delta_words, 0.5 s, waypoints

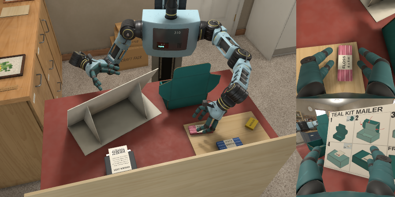R -198 836 937, 81 7 -59, -59 5 -81, 112, tips 19 -66 131, 19 66 131, -19 66 131, -19 -66 131. L 231 913 715, -57 82 -6, -11 -1 99, 61, tips 19 38 131, 19 -38 131, -19 -38 131, -19 39 131. Base. Camera 975, 0 72 69, 100 0 0

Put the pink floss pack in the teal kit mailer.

R right 0 tipaway 0 L right 1 down 30 away 1 open 1t500500500i500500500m500500500r500500500 B500500500
